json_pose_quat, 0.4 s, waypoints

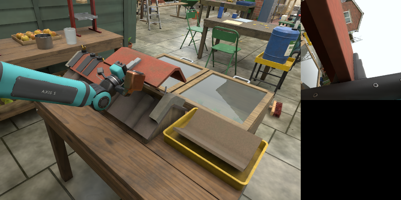R 788 -51 303, 93 -7 36, -36 1 93, 12. Base. Camera 216 -544 618, 68 49 -55, 62 -78 6
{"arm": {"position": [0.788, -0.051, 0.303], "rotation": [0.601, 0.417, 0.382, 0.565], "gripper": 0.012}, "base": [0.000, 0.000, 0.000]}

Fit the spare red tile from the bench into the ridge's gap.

{"arm": {"position": [0.820, 0.002, 0.254], "rotation": [0.606, 0.403, 0.378, 0.573], "gripper": 0.000}}
